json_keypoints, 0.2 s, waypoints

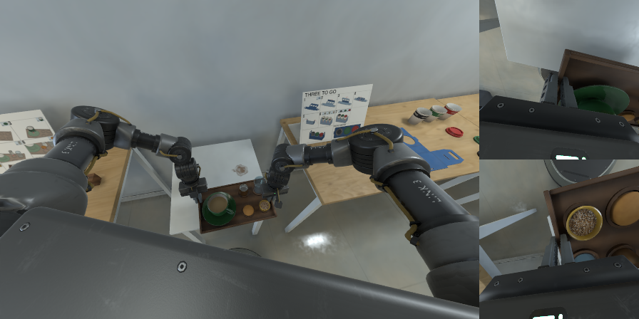R 434 -72 848, -4 -2 -100, -41 91 0, 8. L 359 258 850, -21 -9 -97, 40 -92 0, 8. Base. Head 11 54. Camera 123 15 1566, 57 12 -81, 20 -98 0
{"right": {"points": [439.0, -69.5, 967.4, 439.4, -84.4, 847.5, 428.1, -59.0, 847.6]}, "left": {"points": [384.7, 269.2, 966.5, 364.7, 245.2, 849.8, 353.6, 270.7, 849.8]}, "base": [0.0, 0.0, 0.000], "head": [0.199, 0.949]}

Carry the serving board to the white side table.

{"right": {"points": [467.7, -63.7, 935.3, 466.4, -75.2, 815.4, 458.3, -56.5, 815.4]}, "left": {"points": [414.2, 275.2, 934.6, 393.6, 255.0, 817.6, 385.6, 273.4, 817.6]}, "head": [0.198, 0.949]}
